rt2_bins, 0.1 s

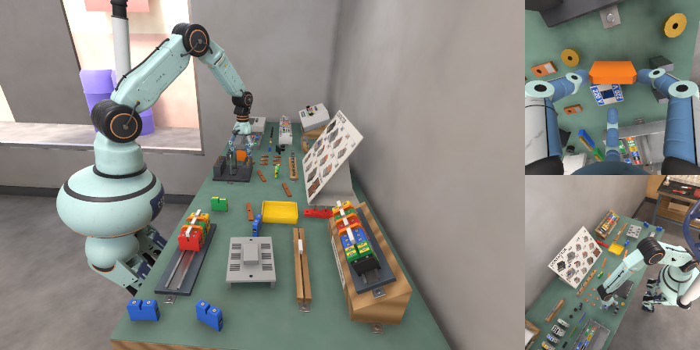R 383 362 875, 0 0 -100, -57 82 0, 70, tips 0 -42 147, 37 22 147, -37 22 147. Base. Camera 369 -856 1328, 8 90 -44, 100 -8 1

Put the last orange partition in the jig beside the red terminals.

0 128 128 127 128 128 128 147 128 129 128 128 128 128 128 128 128 128 128 128
